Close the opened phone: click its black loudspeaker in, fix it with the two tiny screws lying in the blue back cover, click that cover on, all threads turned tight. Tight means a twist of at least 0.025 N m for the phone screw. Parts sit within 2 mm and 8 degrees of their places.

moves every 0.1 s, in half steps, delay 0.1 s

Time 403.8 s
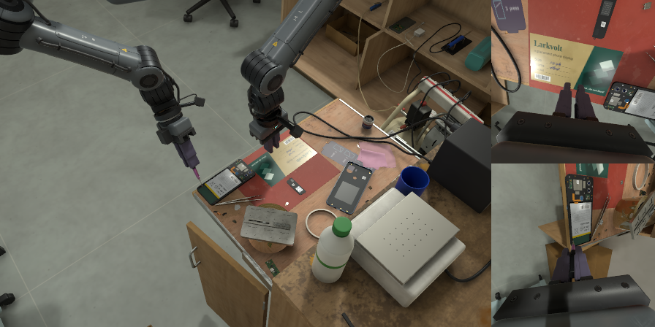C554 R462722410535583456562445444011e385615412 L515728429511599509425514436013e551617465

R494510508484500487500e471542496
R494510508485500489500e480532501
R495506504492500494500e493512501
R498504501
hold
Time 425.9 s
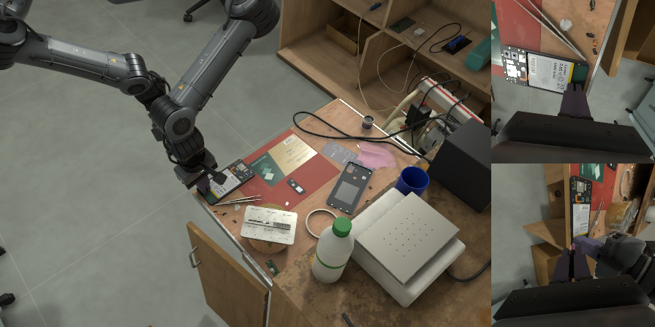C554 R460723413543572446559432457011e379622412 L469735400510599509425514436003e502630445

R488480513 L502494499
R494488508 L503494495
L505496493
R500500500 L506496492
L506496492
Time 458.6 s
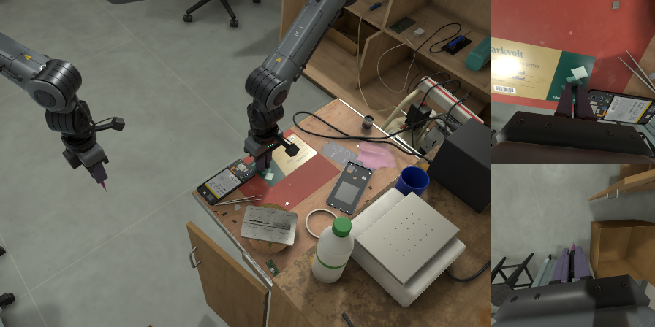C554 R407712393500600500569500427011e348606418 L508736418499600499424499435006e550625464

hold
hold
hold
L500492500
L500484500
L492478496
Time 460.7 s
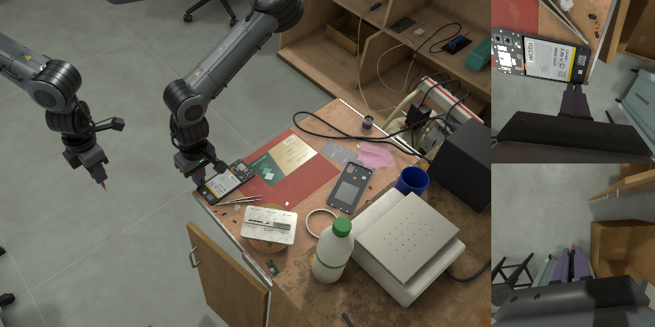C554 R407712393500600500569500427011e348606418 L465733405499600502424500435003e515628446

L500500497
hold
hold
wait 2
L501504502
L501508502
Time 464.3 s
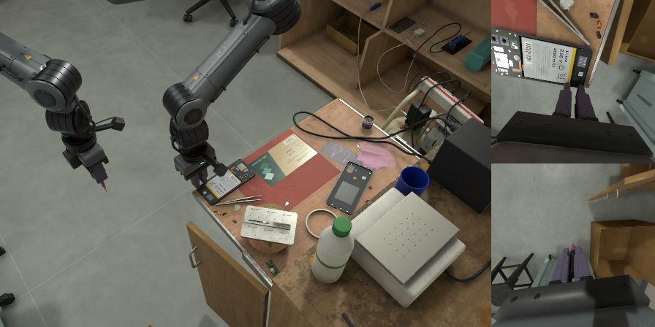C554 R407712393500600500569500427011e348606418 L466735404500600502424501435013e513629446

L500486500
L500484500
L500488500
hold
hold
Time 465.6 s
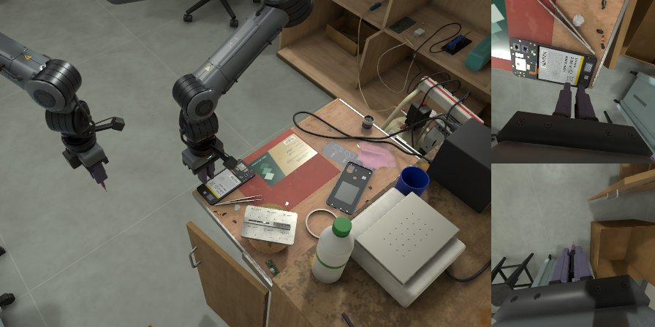C554 R407712393500600500569500427011e348606418 L471729405497600502427499432013e521625448

L508496504500470513500
L510496505500468513500
L510494502502466514500
L507494502502468514500
L508496504502468514500
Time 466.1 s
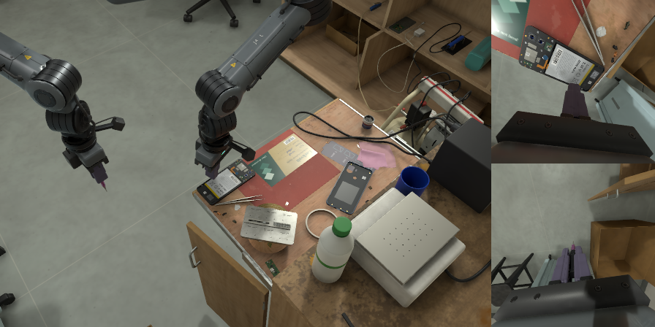C554 R407712393500600500569500427011e348606418 L474727406485599501451493413000e532629453

L510496502500466516500
L510496502499468514500e539508524
L510494502500468513500e535510526
L508494501502468514500e536516530
L508496501502468514500
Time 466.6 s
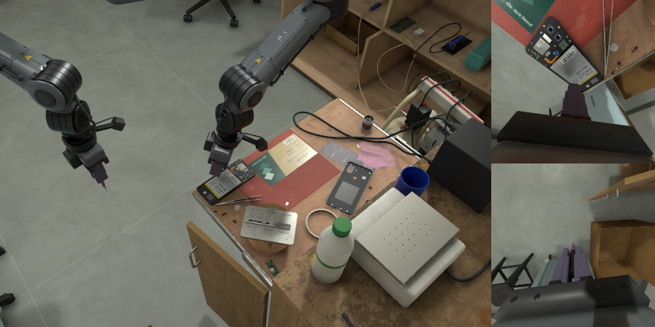C554 R407712393500600500569500427011e348606418 L477726406472596494481489402000e543632460

R504502502500498500500 L510494502502468514500
R528500505500492500500 L510494502502466514500
R557500509500486500500 L510494499499466514500
R583502511500482500500 L511494501500468513500
R597502515500480500500 L511494501502468514500
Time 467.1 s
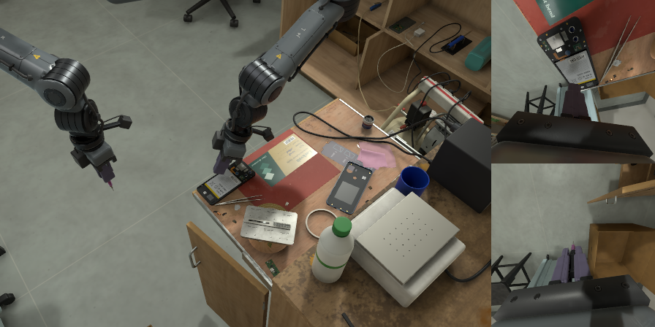C554 R413712394500600500573500432011e353606416 L479725407463592485515490402000e553637469

R599502518500478500500 L510494502500468516500
R598502517500476500500 L510494502500468513500e526510533
R599502515500476500500 L511494501500468513500e523508530
R599500515500478500500 L512496498502468514500e523510533
R601500517500478500500 L510500499502470514500
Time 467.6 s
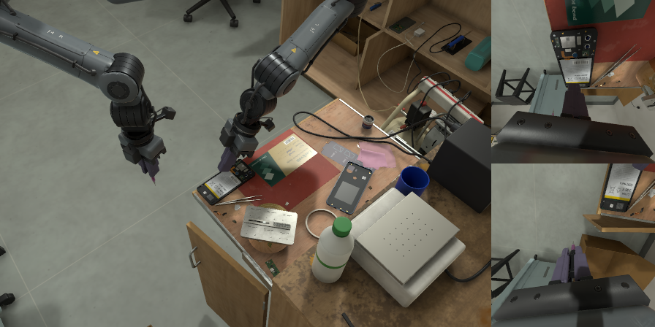C554 R441712398500600500586500449011e378607413 L482723407458587473546494411000e560640478

R598502517499478498500 L507504499499474511500
R583506514499480498500 L502516496499480508500
R566510510500484500500 L495526494500488506500
R538516505500492500500 L489536491
R514520501 L489540491500498500500
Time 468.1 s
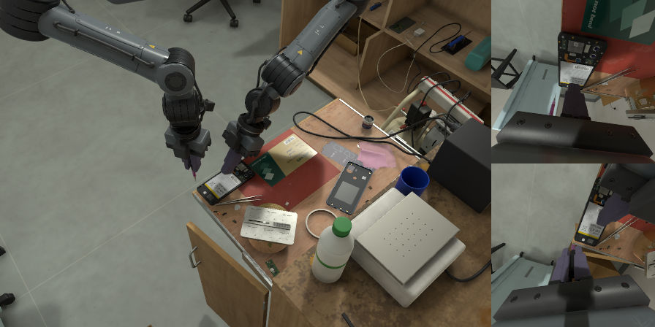C554 R465714402500600500594500466011e401610416 L483726406457583464564500423000e562645483

R500514500 L489526493
hold
hold
R503500500500498500500
R500500500
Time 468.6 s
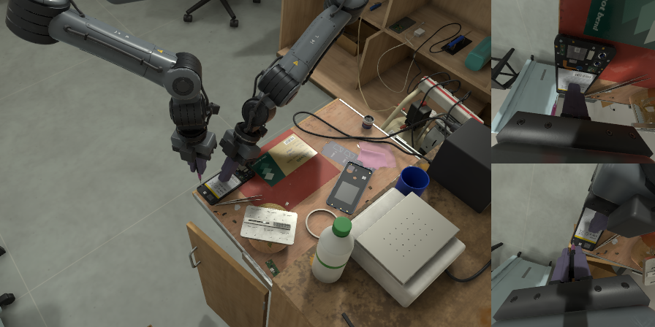C554 R467717403500600500594500467011e403612416 L482732405457583464565500424000e560648482

R499500498500500500500
hold
hold
hold
L500506500
L499512498
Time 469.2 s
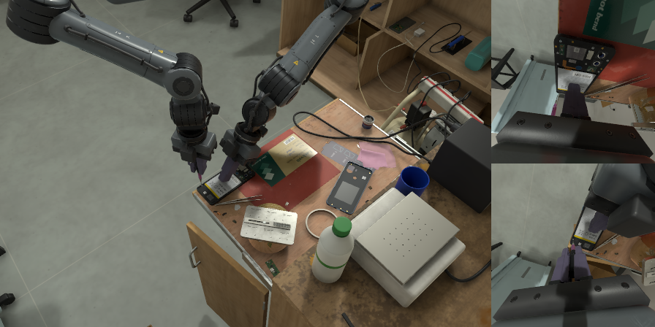C554 R467717402500600500595500468011e403612416 L482731405457583464565500424000e560648482

L497512500
L498506501
L500504500
hold
hold
R501504502
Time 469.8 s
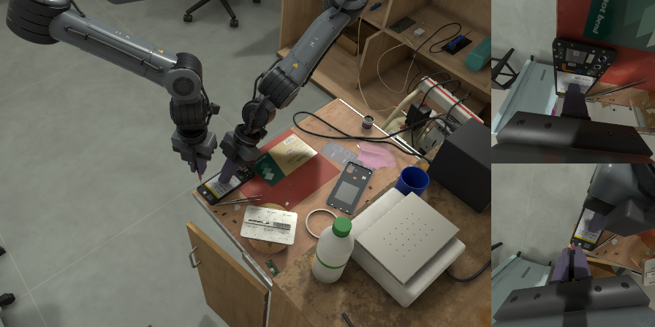C554 R467717402500600500595500468011e403612416 L482733404457582463565500424000e559649482

R501508502
R500508503
R500506503
R500504500
hold
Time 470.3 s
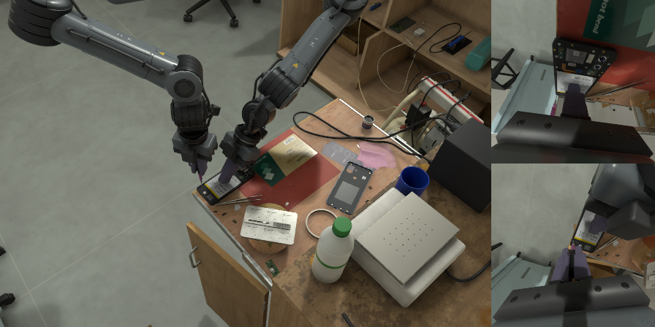C554 R467718403500600500595500468011e404613416 L482733404457582464565500424000e559649482

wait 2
R500502500
R500504500
R498504501
R498504501
R497506503
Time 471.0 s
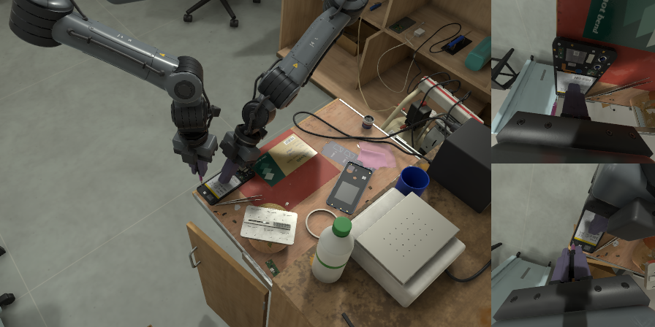C554 R467719403500600500595500468011e404613416 L482733404457582464565500424000e559649482

R497508503500508500500
R497508503500546500500
R498508501501584502500
R498508501501602502500
R498508501500606500500
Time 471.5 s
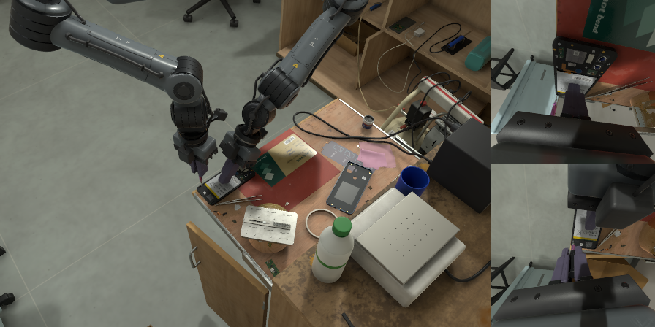C554 R467719403500600500579500438011e403616416 L482733404457582464565500424000e559649482

R498508501500606500500
R498508501500606500500e496522498
R498508501500606500500e500510500
R497508500500606500500e498504501
R497508500502606499500e497508497
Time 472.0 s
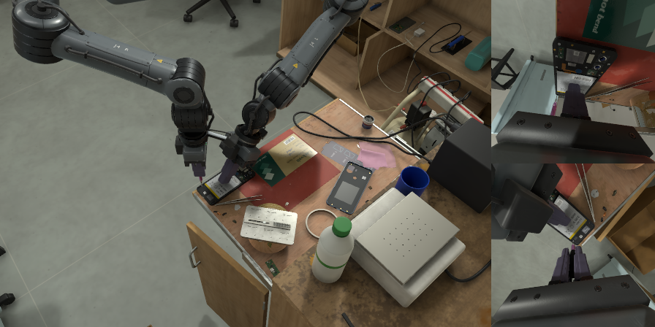C554 R468719402500600500490500401011e401622415 L482733404457582464565500424000e559649482

R496508501500606500500e497504500
R497508503500606500500e502500499
R497508503501604502500e503504500
R497508503501604502500e503506500
R497508503501606502500e503506500 L500504503
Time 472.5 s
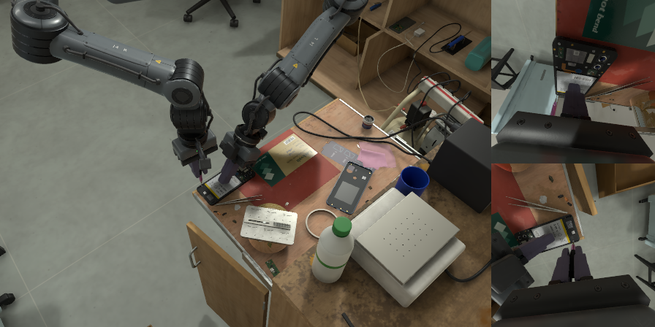C554 R467719402500600500410500455011e401622415 L482733404457582463565500424000e559649482

R495508504500606500500e499500498
R495508504500606500500e496506498
R495508504501606502500e500506500
R497508503501606502500e503508500
R495508504501606502500e500506500
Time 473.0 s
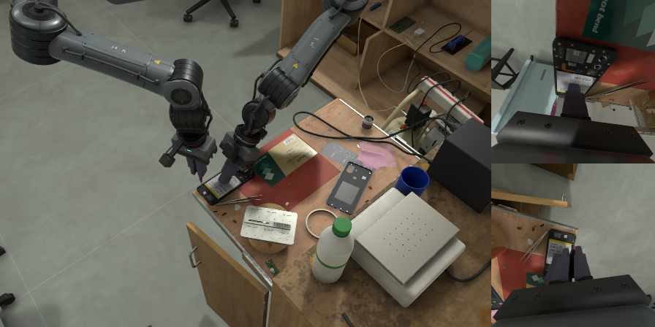C554 R467719402500600500415500552011e400622415 L482733404457582463565500424000e559649482

R497508505500606500500e502498499
R497508505500606500500e499506498
R498508504501606502500e504502502
R498508504501606502500e504506502
R498508504501606502500e500504500
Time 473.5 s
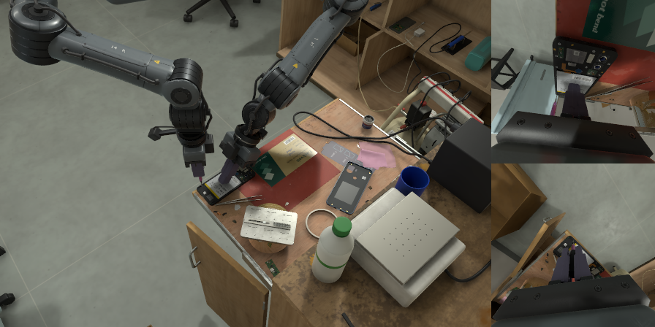C554 R467719402500600500499500600011e400622415 L482733404457582463565500424000e559650482

R498508504500606500500e500500500 Le500496497
R498508504500604500500e502506499
R498508504500604500500e499518498
R500508503500598500500e493524501
R500508503502562499500
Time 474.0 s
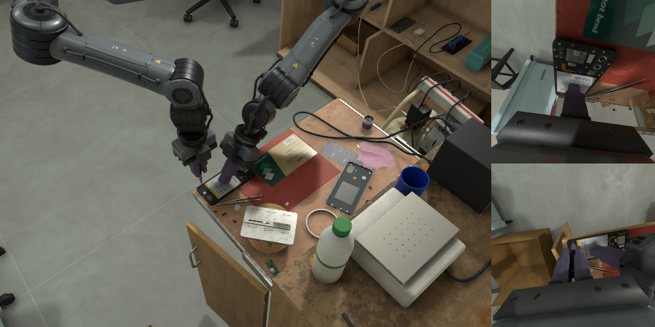C554 R467719403500600500584500555011e400623415 L482733404457582463565500424000e559649481

hold
R497508503500504500500
hold
hold
R498502501
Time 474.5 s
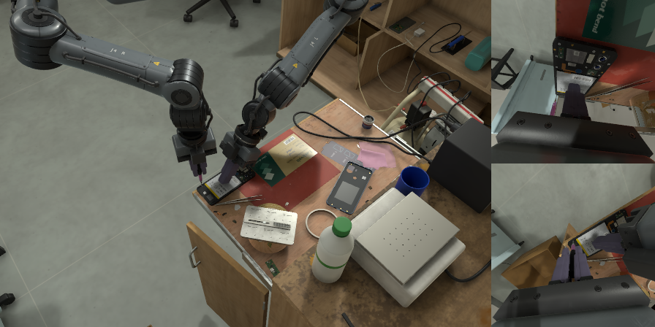C554 R467719403500600500596500529011e399625415 L482733404457582463565500424000e559649481

R500496500
R500490500
R500486500500492500500
R500490500500454500500
R499496498500414500500
R499498498500398500500e507470502
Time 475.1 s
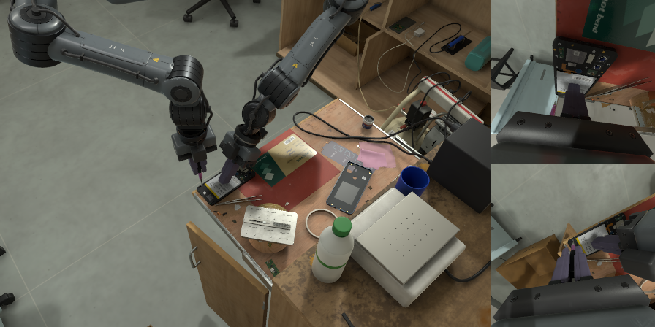C554 R467717403500600500590500544011e399623415 L482733404457582463565500424000e559649481

R498500501500394500500
R500500500500394500500
R498502501501394502500e512470505
R499500498500394500500
R499500498500394500500
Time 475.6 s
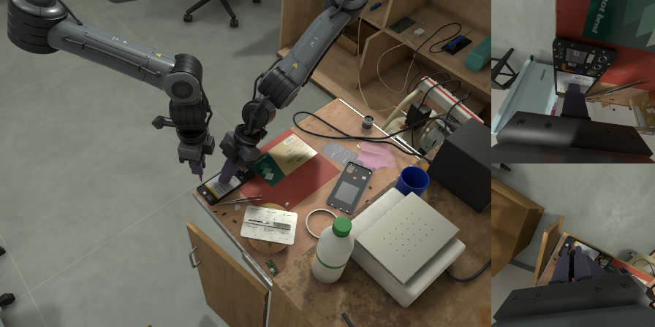C554 R467717402500600500510500599011e402615416 L482733404457582463565500424000e559649481

R500498500500394500500e516464510
R500500500500394500500
R502500499500394500500
R500500500500394500500
R500500500500394500500e507488505
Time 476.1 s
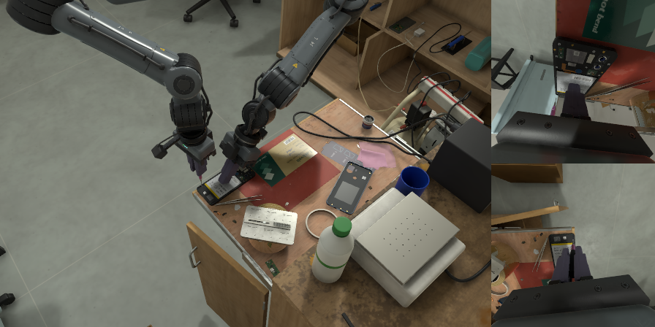C554 R467717402500600500420499560011e406607418 L482733404457582463565500424000e559649481

R500500500500394500500e500500500
R501500502502396499500e499504498
R501500502502396499500e499504498
R500500500500394500500e500500500
R500500500499394498500e504498502
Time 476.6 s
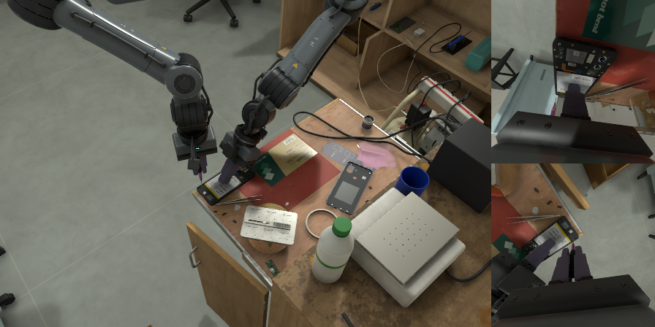C554 R467717402500600501407500464011e407606419 L482733404457582463565500424000e559649481

R501500502500394500500e500500500
R500500503500394500500e500500500
R500502503500394500500e500500500
R500500503500394500500e500500500
R500500503500394500500e500500500
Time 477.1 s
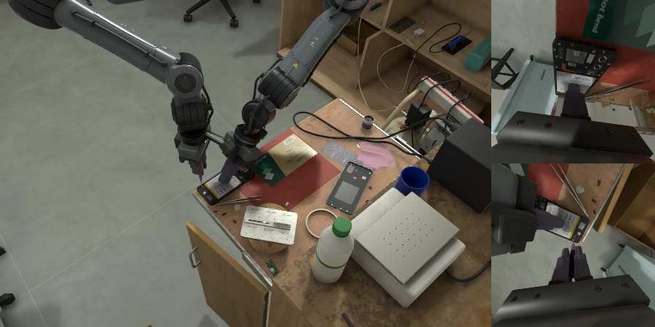C554 R468717402500600500483500401011e407605419 L482733404457582463565500424000e559649481

R498500501500394500500e501496502
R498500501502394499500e501494502
R498500501502394499500e500498500
R498500501500394500500
R498502501500402500500e511480509
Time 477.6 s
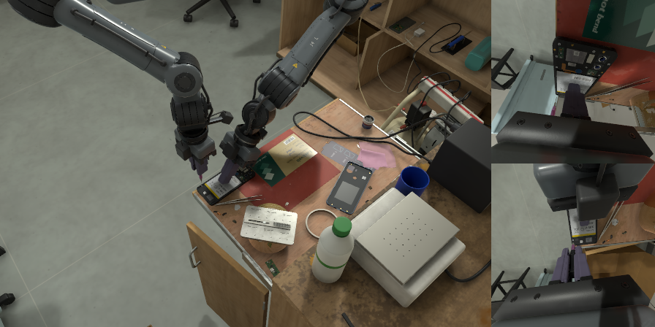C554 R468717403500600500575500434011e407604419 L482733404457582463565500424000e559649481

R498500501500440500500
R498500501500480500500
hold
hold
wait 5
R498506501
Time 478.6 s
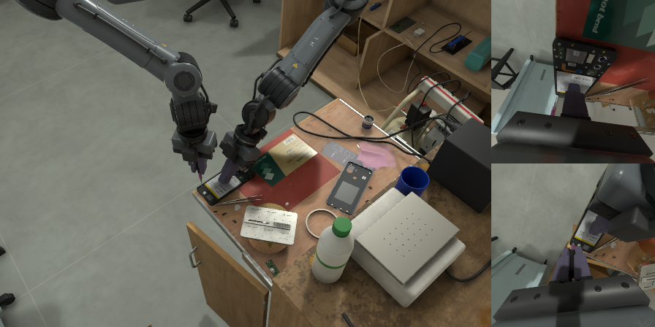C554 R467717403500600500597500476011e409601420 L482733404457582463565500424000e559649481

R498512501
R501512502
R501508502
R498504501
R497504500
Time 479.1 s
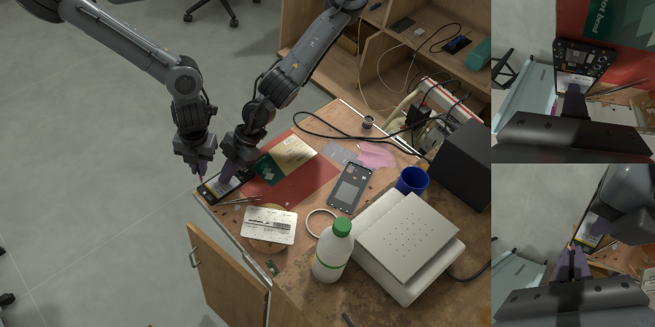C554 R467719403500600500597500476011e410603420 L482733404457582463565500424000e559649481

R497506503
R497508503500506500500
R497508503501544502500
R498510501501584502500
R498510501500600500500
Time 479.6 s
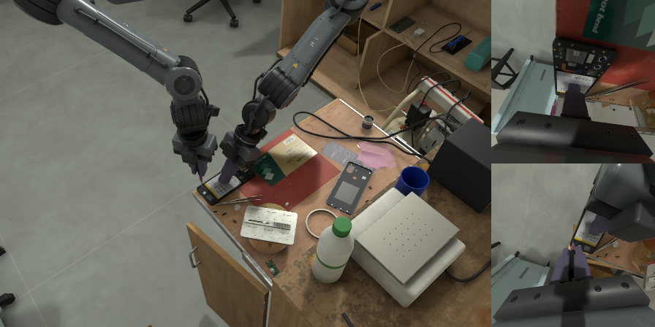C554 R467719403500600500593500462011e409604420 L482733404457582463565500424000e559649481

R498510501500604500500
R498510501500604500500
R498510501500604500500
R498510501500604500500
R498510501500604500500
